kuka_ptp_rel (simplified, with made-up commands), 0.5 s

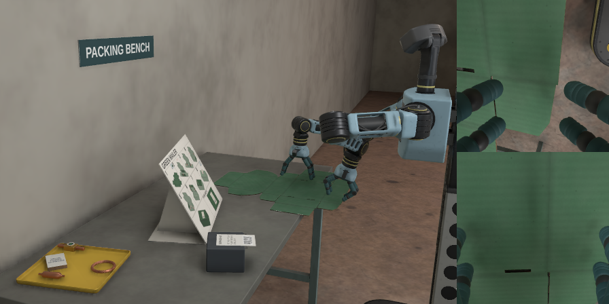R joints 52 19 -52 77 48 -99 43, 539 -116 826, 2 1 -100, 100 -2 2, 112, tips 19 -66 131, 19 66 131, -19 66 131, -19 -66 131. L joints 91 32 -119 133 53 -74 110, 334 83 817, 28 0 -96, -96 1 -28, 47, tips 19 32 119, 19 -32 121, -19 -32 121, -19 32 120. Torso joints 671. Base. Camera 64 2002 1493, 34 -90 -26, -93 -36 2

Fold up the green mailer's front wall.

R: PTP_REL {A1 -0.01, A2 -4.21, A3 -1.67, A4 -9.62, A5 -1.89, A6 5.42, A7 -2.94}
L: PTP_REL {A1 -4.74, A2 -11.85, A3 -0.70, A4 -4.17, A5 -8.59, A6 -7.15, A7 9.39}
L: GRIP(30.8)
L: SET_thumb({thumb_x 0.0, thumb_y -6.3, thumb_z -7.3})
L: SET_index({index_x 0.0, index_y 5.7, index_z -5.6})
L: SET_middle({middle_x 0.0, middle_y 6.5, middle_z -7.0})
L: SET_ring({ring_x 0.0, ring_y -6.5, ring_z -7.0})
SET_torso({t1 2.6})
